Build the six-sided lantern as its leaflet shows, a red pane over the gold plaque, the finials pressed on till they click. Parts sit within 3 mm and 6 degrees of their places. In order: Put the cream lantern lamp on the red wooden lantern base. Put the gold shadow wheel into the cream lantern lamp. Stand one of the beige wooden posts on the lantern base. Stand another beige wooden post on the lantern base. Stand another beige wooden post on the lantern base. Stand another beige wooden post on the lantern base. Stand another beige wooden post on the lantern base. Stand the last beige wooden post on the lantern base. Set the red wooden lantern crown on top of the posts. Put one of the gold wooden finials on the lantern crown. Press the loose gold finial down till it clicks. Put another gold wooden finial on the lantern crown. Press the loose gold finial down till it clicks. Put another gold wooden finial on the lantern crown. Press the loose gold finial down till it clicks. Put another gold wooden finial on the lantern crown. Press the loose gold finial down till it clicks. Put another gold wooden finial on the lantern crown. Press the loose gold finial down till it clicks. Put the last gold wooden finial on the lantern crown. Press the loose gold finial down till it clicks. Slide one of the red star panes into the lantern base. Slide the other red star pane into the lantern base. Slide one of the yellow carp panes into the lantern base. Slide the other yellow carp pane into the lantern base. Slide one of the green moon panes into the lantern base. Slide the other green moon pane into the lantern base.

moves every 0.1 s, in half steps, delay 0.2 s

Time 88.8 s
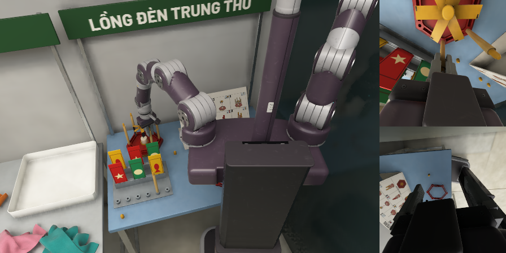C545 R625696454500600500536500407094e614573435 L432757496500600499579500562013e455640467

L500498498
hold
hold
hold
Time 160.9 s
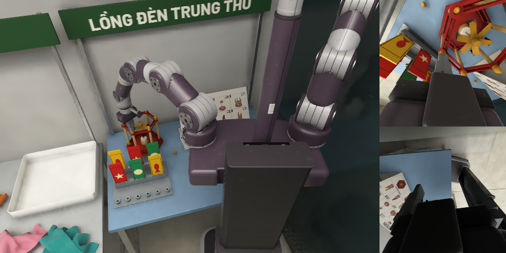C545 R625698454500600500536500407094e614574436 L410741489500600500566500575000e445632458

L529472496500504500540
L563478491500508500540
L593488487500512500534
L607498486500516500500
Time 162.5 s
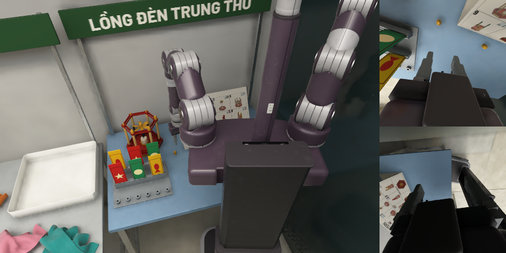C545 R625698454500600500536500407094e614574436 L479762482500600499595500532043e484637474

L586560487500530498500
L576554487500528498500
L564546489502526498500
L544532493502518498500
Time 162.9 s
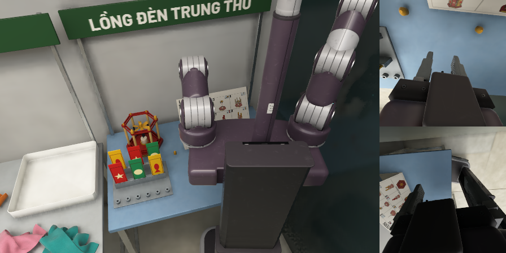C545 R625698454500600500536500407094e614574436 L498776480500600499600500510043e501650477

L527520496502512498500
L513510499
L502502498500502500500
hold
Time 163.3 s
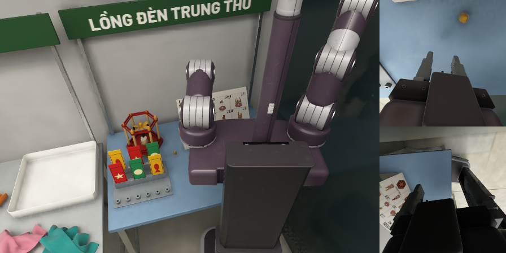C545 R625698454500600500536500407094e614574436 L507782479500600500600500497043e508655476

hold
B500501500
B502508500
B506520500
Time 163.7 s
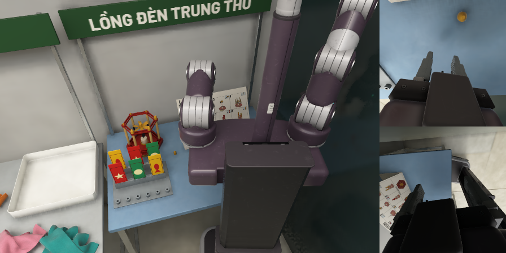C545 R625698454500600500536500407094e614574436 L507782479500600500600500497043e507655476

B509534500
B512545500
B515553500
B516556500
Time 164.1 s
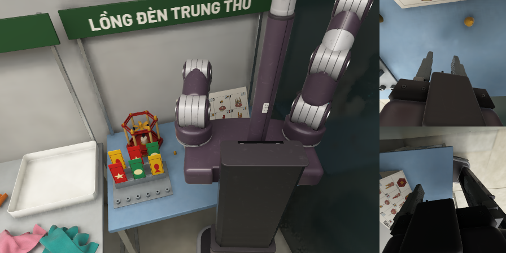C545 R619698456499600500536501407094e606574438 L501782481499600500600501497043e499655479

B515554500
B513548500
B510538499
B507526499
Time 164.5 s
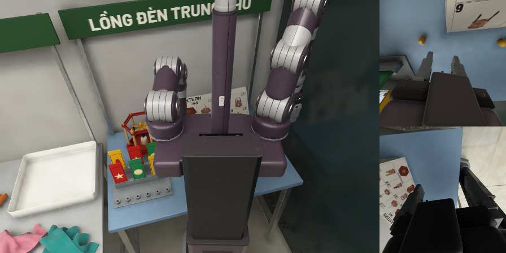C545 R593697464500600500536500407094e583574445 L475782489500600500600500497043e476655486

B503512500
hold
hold
hold
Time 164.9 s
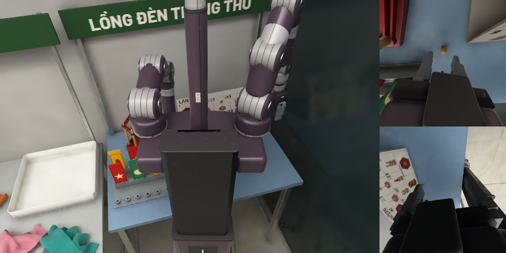C545 R581697467500600500536500407094e571574448 L464782492500600500600500497043e465655489

hold
hold
hold
hold
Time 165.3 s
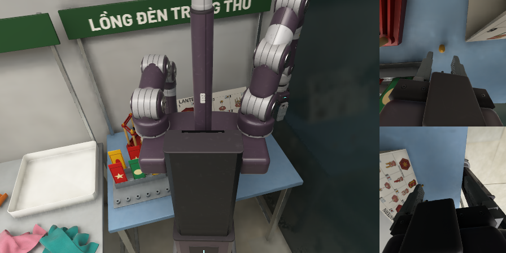C545 R583698467500600500536500407094e571574448 L465782492500600500600500497043e465655489

hold
hold
hold
L498502500
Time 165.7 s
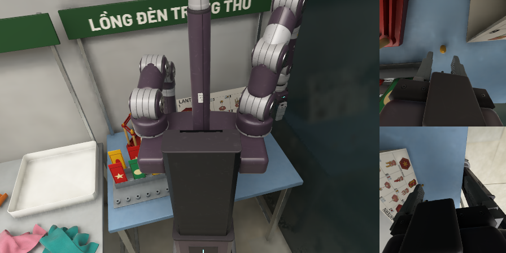C545 R582698467500600500536500407094e571574448 L465782492500600500600500497043e465655489

L498504500
L498508498
L500510498
L500510498
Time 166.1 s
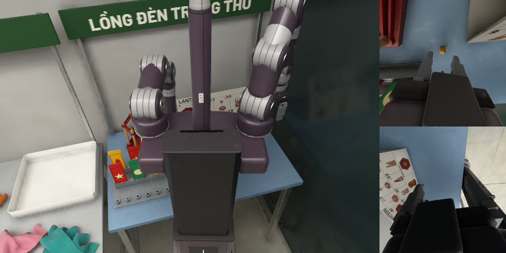C545 R582698467500600500536500407094e571574448 L464783492500600500600500497043e465656489

L500508498
L500508498
L500510500
L498510500
